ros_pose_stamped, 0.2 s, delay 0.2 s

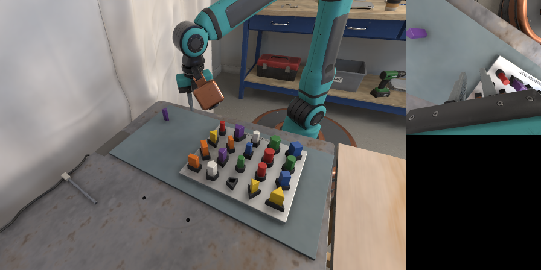R 563 -273 848, 0 1 -100, -77 64 1, 28. Camera 1021 135 1244, -58 -49 -65, -61 79 -6
pose: {position: {x: 0.5625, y: -0.2728, z: 0.8482}, orientation: {x: -0.425, y: 0.905, z: 0.006, w: 0.001}}
gripper: {position: 0.0276}

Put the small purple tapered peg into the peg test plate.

pose: {position: {x: 0.5805, y: -0.3932, z: 0.8413}, orientation: {x: -0.058, y: 0.998, z: 0.003, w: -0.001}}
